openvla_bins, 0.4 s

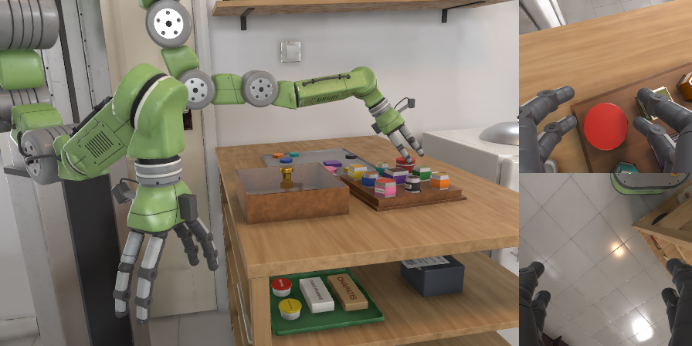R -124 154 583, 4 96 27, 49 -25 83, 126, tips 18 -74 147, 18 74 147, -18 74 147, -18 -74 147. L 448 -61 1223, 61 78 13, -15 27 -95, 67, tips 18 42 147, 18 -41 147, -18 -41 147, -18 41 147. Base. Camera 1226, -4 -96 -27

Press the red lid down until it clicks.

128 128 128 128 128 128 255 128 128 128 128 128 128 128 128 128 128 128 128 127 121 126 128 128 128 69 128 115 128 128 141 128 128 140 128 128 119 128 128 128 128
